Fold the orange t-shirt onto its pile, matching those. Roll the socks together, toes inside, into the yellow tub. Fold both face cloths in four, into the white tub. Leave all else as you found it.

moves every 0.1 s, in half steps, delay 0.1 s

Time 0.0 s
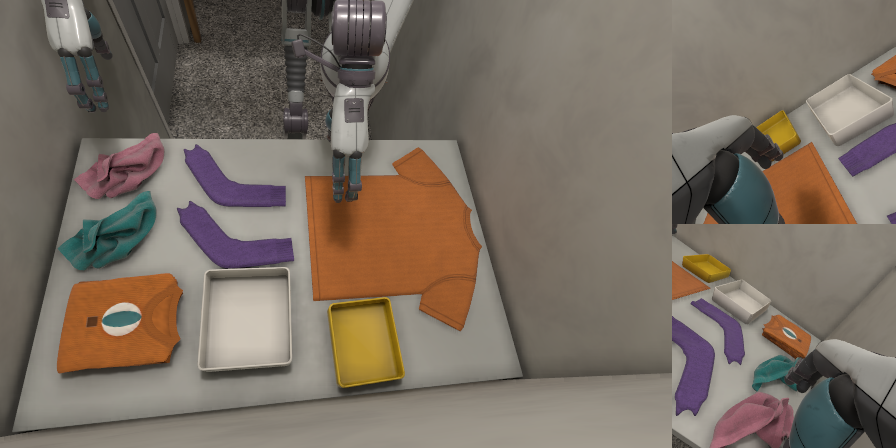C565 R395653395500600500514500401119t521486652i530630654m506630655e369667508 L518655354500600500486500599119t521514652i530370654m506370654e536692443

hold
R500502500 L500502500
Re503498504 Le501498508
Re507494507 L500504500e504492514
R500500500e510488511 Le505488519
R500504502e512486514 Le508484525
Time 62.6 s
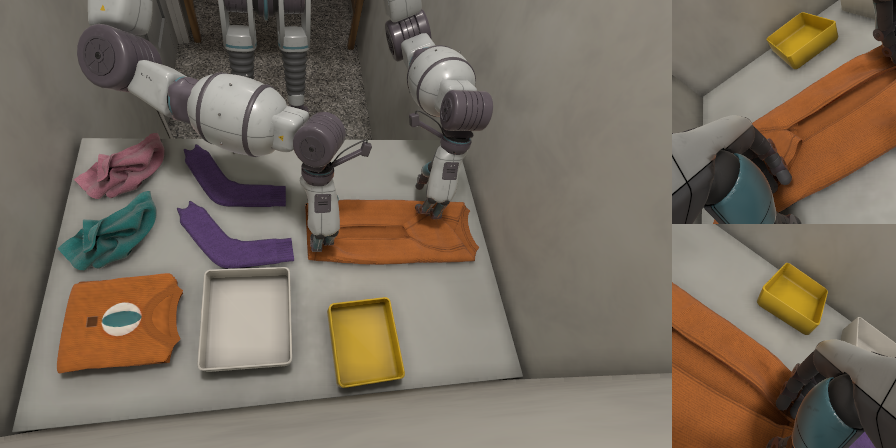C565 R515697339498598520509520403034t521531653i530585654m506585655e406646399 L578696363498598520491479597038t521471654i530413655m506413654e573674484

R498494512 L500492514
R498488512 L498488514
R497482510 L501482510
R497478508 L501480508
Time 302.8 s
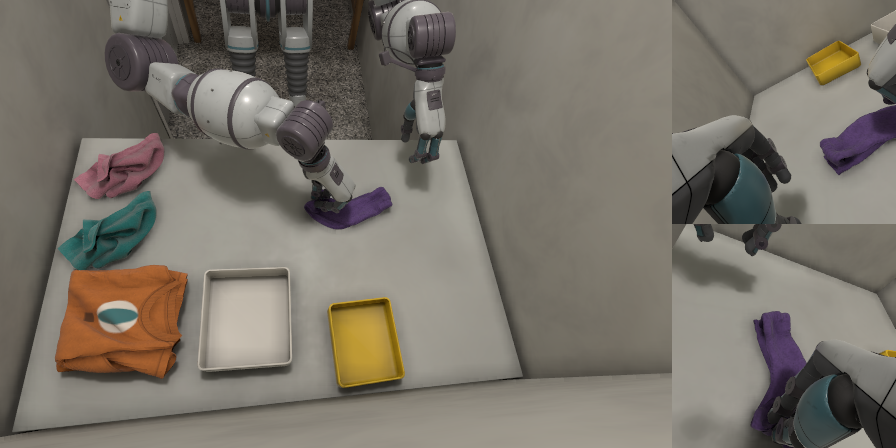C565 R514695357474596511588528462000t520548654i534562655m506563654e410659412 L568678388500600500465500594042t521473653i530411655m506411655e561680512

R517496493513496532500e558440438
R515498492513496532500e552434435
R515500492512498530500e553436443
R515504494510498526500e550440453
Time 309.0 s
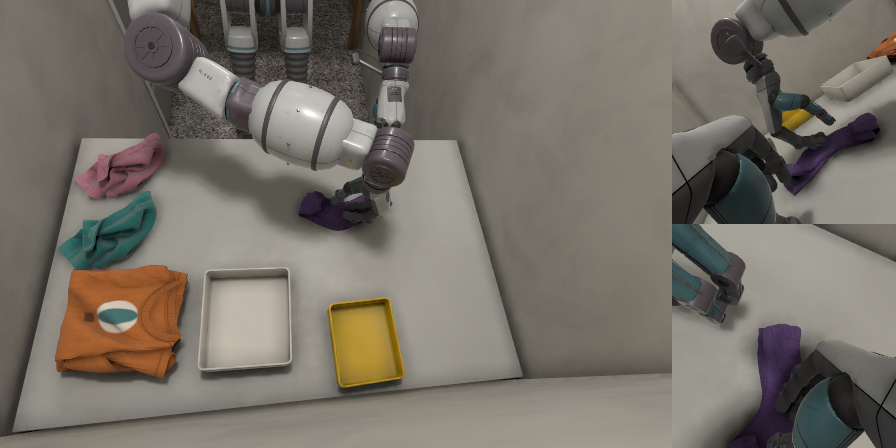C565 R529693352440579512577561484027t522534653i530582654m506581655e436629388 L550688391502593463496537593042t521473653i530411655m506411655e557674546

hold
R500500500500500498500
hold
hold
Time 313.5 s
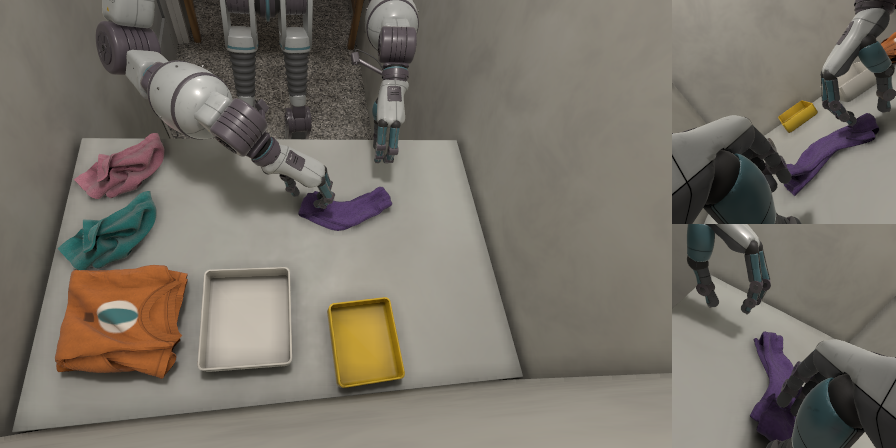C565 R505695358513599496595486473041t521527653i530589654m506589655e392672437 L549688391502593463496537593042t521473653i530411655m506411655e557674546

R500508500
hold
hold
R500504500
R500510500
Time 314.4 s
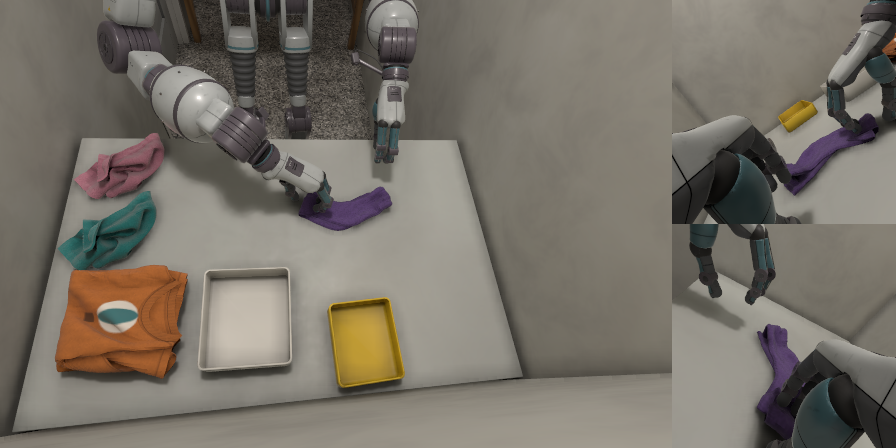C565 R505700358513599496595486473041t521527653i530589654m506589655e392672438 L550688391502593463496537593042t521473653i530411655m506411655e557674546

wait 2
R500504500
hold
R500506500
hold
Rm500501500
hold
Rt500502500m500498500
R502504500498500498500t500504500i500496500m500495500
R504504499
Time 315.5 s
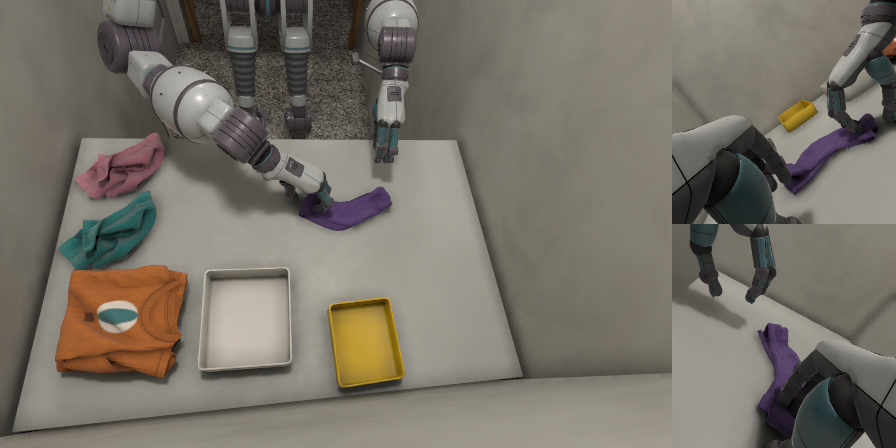C565 R505700358513599496595487473041t521528653i530589654m506589654e392672438 L549688391502593463496537593042t521473653i530411655m506411655e557674546

R504504499499500496500t500504500m500495500
R507504497t500503500i500497500m500495500
R506504499t500503500i500497500m500495500
R506504499501500496500t500504500i500497500m500495500
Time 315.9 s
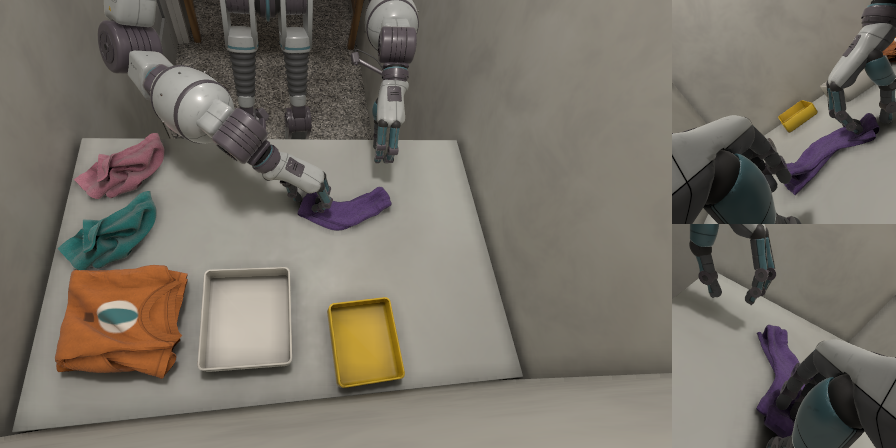C565 R506700357515599496595485473032t521531653i530585654m506582655e392673439 L549688391502593463496537593042t521473653i530411655m506411655e557674546

R506504499499500496500i500497500m500495500
R507504497t500504500i500497500m500495500
R506504499498500498500t500504500i500497500m500495500
R506504499501500496500t500504500i500497501m500495500
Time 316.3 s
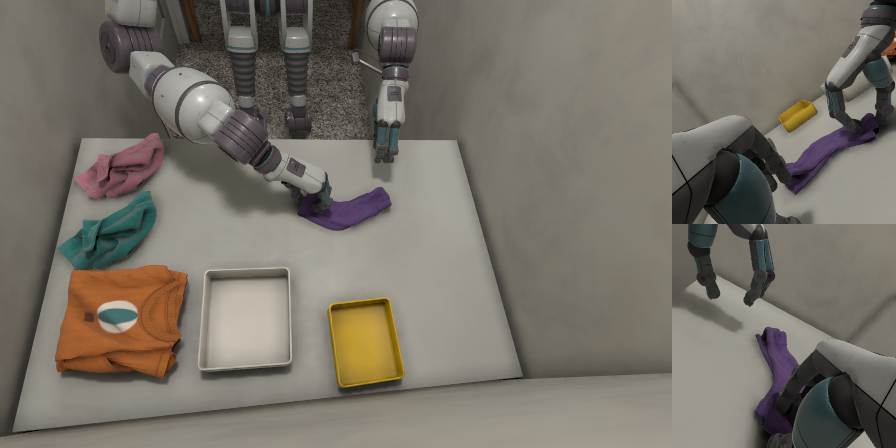C565 R507700357516599495595483474023t522535653i530580654m506576655e393673439 L549688391502593463496537593042t521473653i530411655m506411655e557674546

R504502499501500496500t500504501i500497501m500495500
R504502499t500504500i500496500m500494500
R506504499498500498500t500505500i500494500m500494500
R506504499t500506500i500494500m500494500
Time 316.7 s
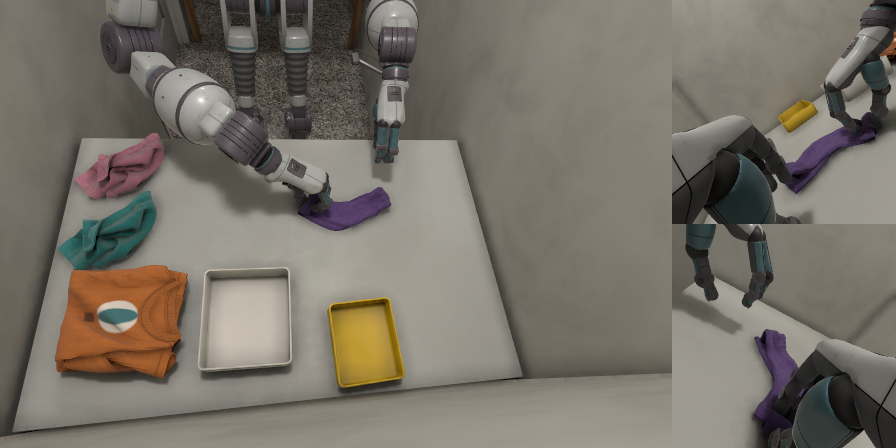C565 R508700357518598495595481474013t522540654i530576655m506571655e393673439 L550688391502593463496537593042t521473653i530411655m506411655e557674546

R506502499500500498500i500495500m500494500
R504502499500500498500t500506500i500494500m500494500
R502504498500500498500t500506499i500494499m500495499
Rt500507499i500493499m500498499
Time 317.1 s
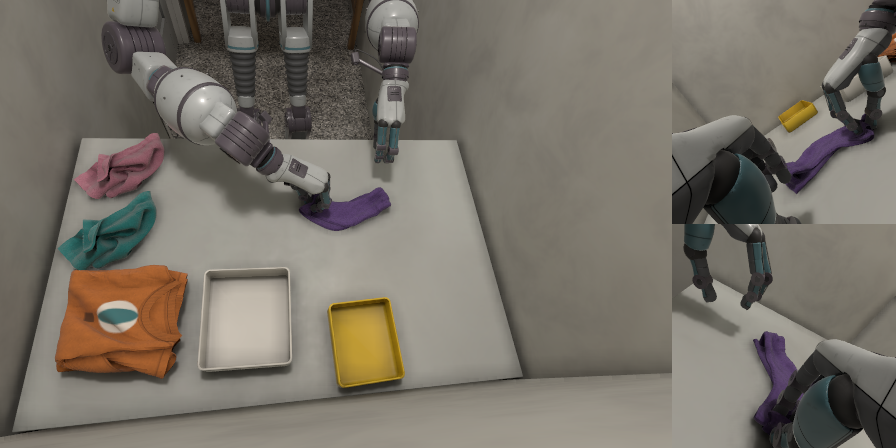C565 R510700356520598494594480474002t522545654i530569655m506564655e394673439 L550688391502593463496537593042t521473653i530411655m506411655e557674546

Rt500503499i500493499
Ri500494499
Rt501514496i499492497m501494498
Rt502525492i499487494m501491496
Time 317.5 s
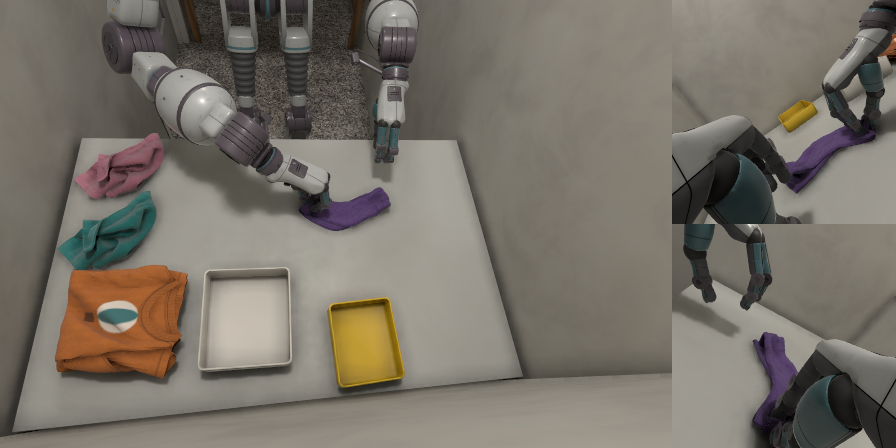C565 R510700356520598494594479474000t521544654i530566656m505564655e394673440 L550688391502593463496537593042t521473653i530411655m506411655e557674546

Rt503532487i499482491m501489494
hold
Rt503530488m501490495
hold
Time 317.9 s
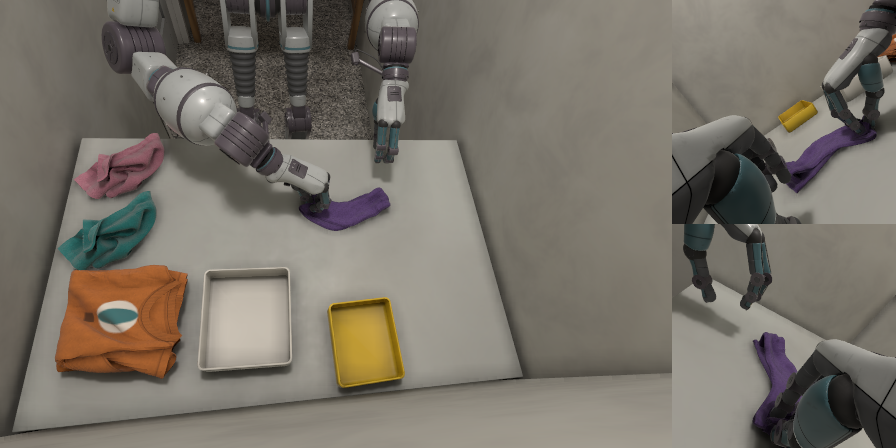C565 R510700356520598494594479474000t522547654i532565655m506562655e394673440 L550688391502593463496537593042t521473653i530411655m506411655e557674546

Ri497482492
R502502500501500504500
R504498501503500509500
R504496499504500511500
R504494499504500513500
R507492497504498515500
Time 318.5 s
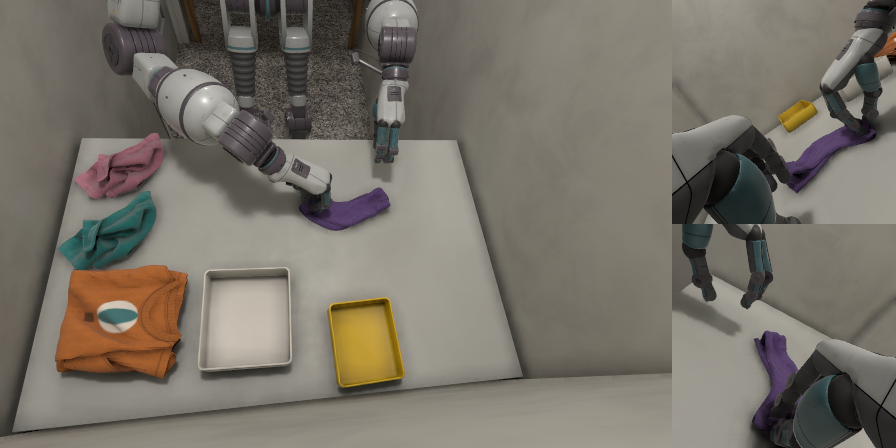C565 R510699356517599495595483474000t522547654i532566655m506562655e395673437 L549688391502593463496537593042t521473653i530411655m506411655e557674546

R508490499504498515500
R507488497505498517500
R507488497505500521500
R510486498505498523500
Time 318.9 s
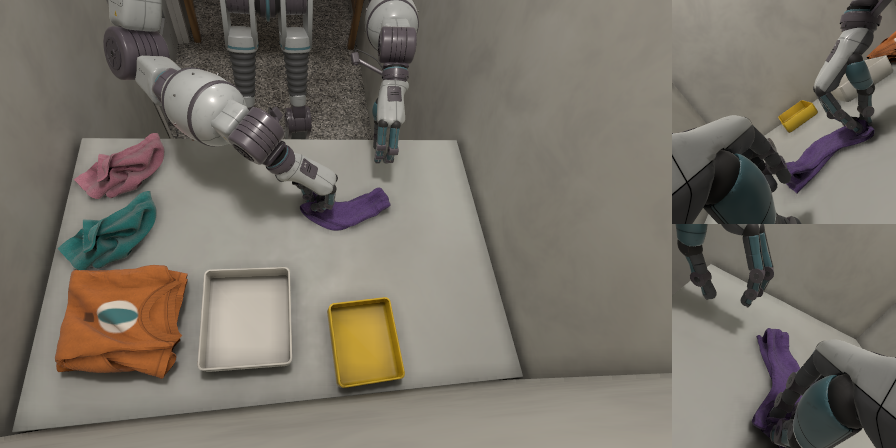C565 R511698356507600498596493474000t522547654i532565655m506562655e398670431 L550688391502593463496537593042t521473653i530411655m506411655e557674546

R512488498507498523500
R513490496508498526500
R513492496508498528500
R517492496508498529500
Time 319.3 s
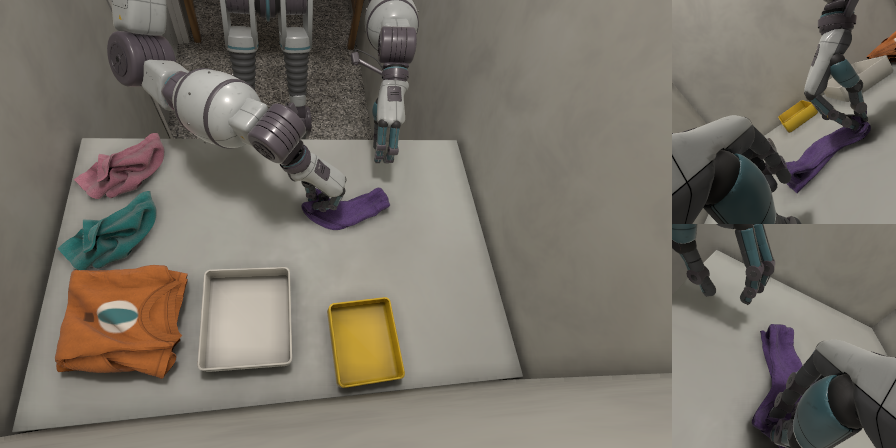C565 R512695356491600502596509475000t522547654i532565655m506562654e405666422 L550688391502593463496537593042t521473653i530411655m506411655e557674546

R517494495507498531500
R517496496507496531500e547460444
R517498496505496531500e538448437
R517498495506496529500e534440434
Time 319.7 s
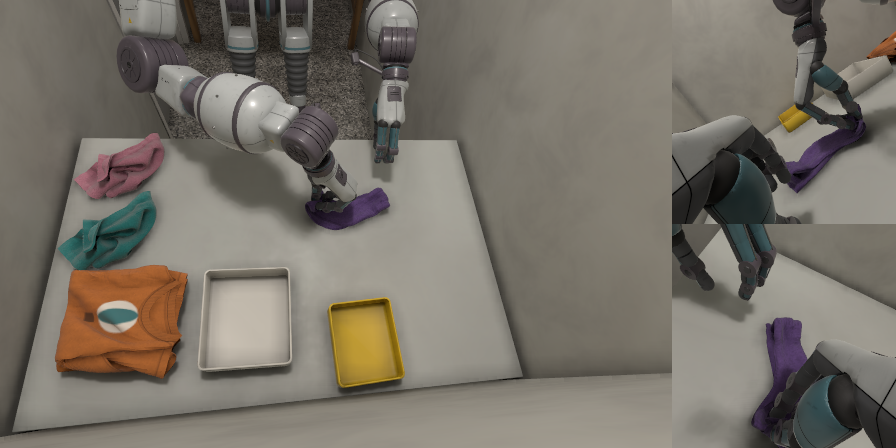C565 R514694355467594508592533479000t522547654i532565655m506562654e415659412 L550688391502593463496537593042t521473653i530411655m506411655e557674546

R517496495506498527500e538438439
R517498495506498527500e539440445
R517500496506496525500e542444452
R515500496505496523500e544454464
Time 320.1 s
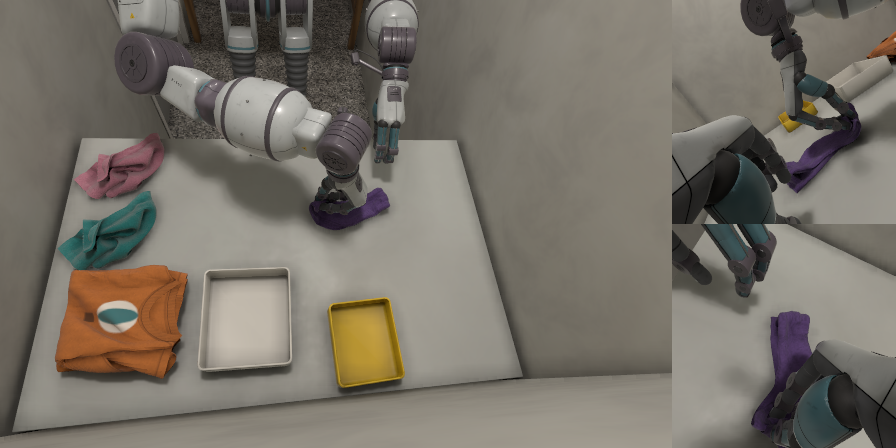C565 R517693354448585510583552482000t522547654i532565655m506562654e423647399 L549688391502593463496537593042t521473653i530411655m506411655e557674546

R515500496505498521500e543460472
R515500496504498517500e542462476
R513502496504498515500e538466479
R510500498502498514500e536474487
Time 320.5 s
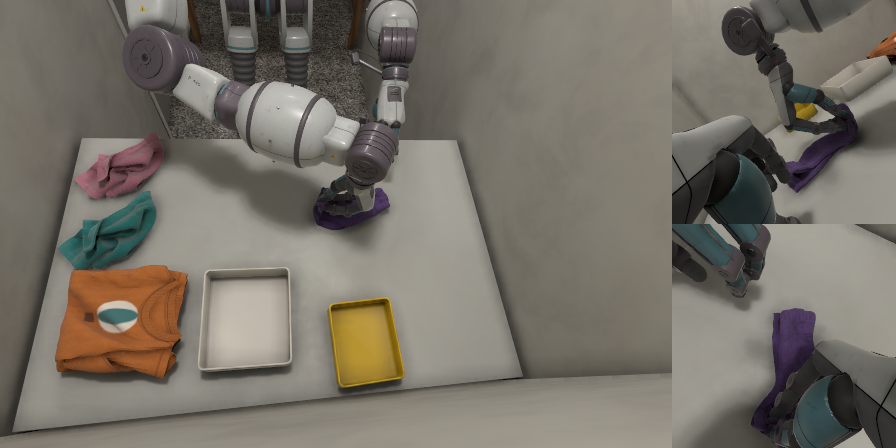C565 R519693354436576511574565486000t522547654i532565655m506561654e432638393 L550688391502593463496537593042t521473653i530411655m506411655e557674546

R509502497502500512500
R508500499502500510500
R509500497502498510500
hold
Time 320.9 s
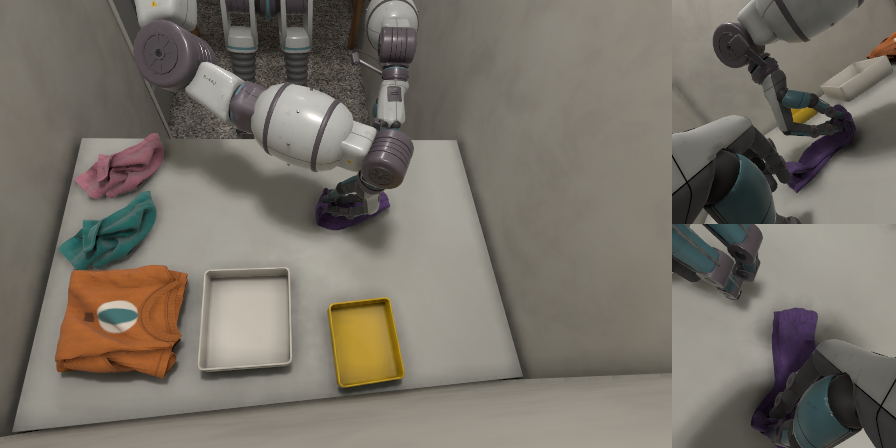C565 R521693353429569513568572488000t522547654i532565655m506561654e439634391 L550688391502593463496537593042t521473653i530411655m506411655e557674546

hold
hold
hold
hold
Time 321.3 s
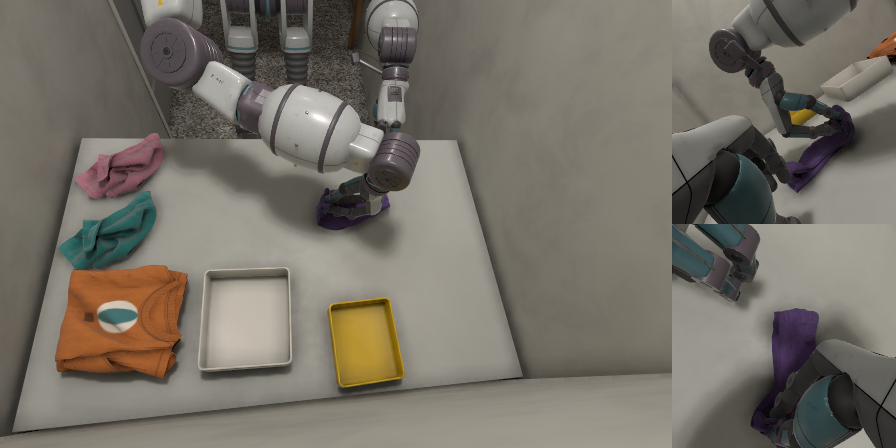C565 R522693353427567512566574489000t522547654i532565655m506561654e442633391 L550688391502593463496537593042t521473653i530411655m506411655e557674546

hold
hold
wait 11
R504502501
R510504500500498502500
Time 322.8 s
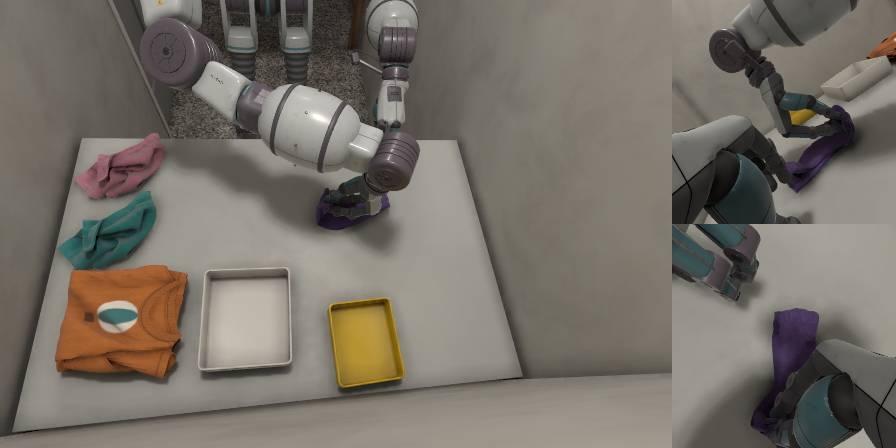C565 R522693353427567512566574489000t522547654i532565655m506561654e442633391 L550688391502593463496537593042t521473653i530411655m506411655e557674546

R516506500500496502500e521488497
R520508499499494504500e525480494
R520508499501494504500e525478494
R520508499502494502500e527480494
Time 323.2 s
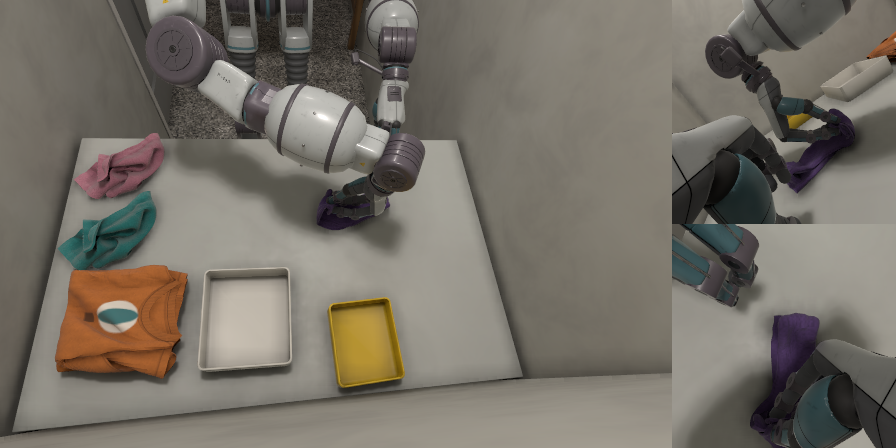C565 R524694353426566511566575490000t522547654i532565655m506561654e445630391 L550688391502593463496537593042t521473653i530411655m506411655e557674546

R516506498500494502500e521480495
R510504498e515482494
R506502499500498500500
hold
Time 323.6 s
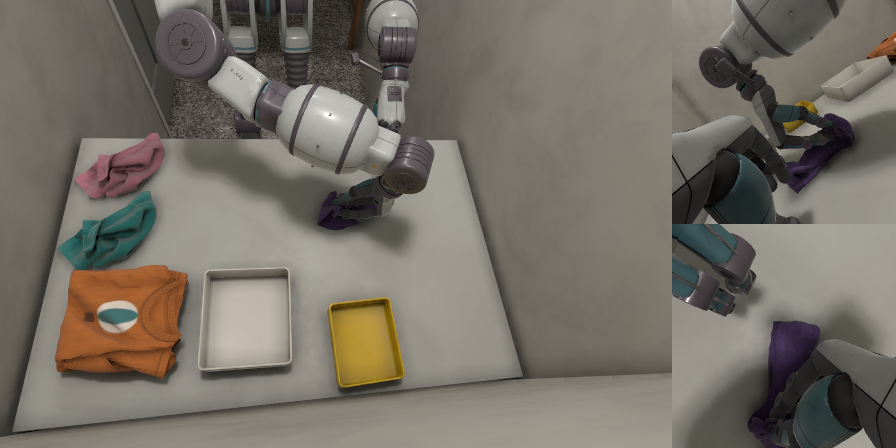C565 R528696353424564507564577493000t522547654i532565655m506561654e450626390 L550688391502593463496537593042t521473653i530411655m506411655e557674546

hold
hold
R500500500500500490500t502525490i497486494m501494497e473496490
R502498500497500477500t501508496i498501498m500507499e446494480
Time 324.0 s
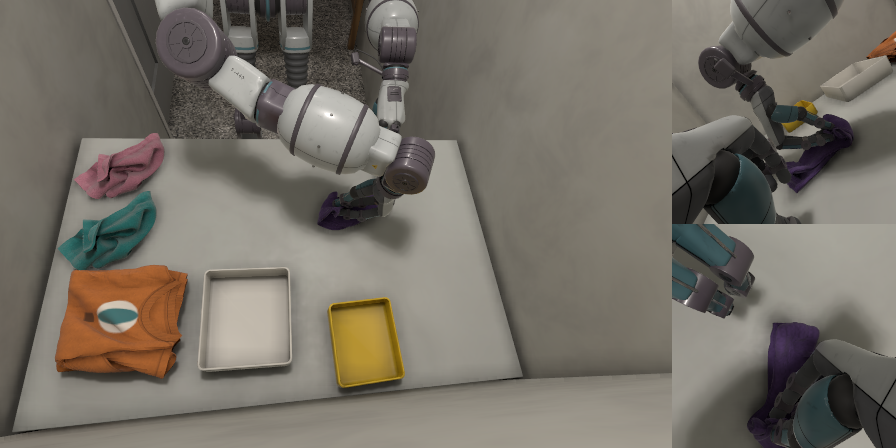C565 R528696353424565507565576494000t522547654i532565655m506561654e450626389 L550688391502593463496537593042t521473653i530411655m506411655e557674546

R498496500496500471500t500488499i498514500m500519500
R498496500498500471500t500480500i499517501m500525502
R500496502498500471500t500477501i500521500m500518500
R502498502498500471500t500488501i500512500m500510500
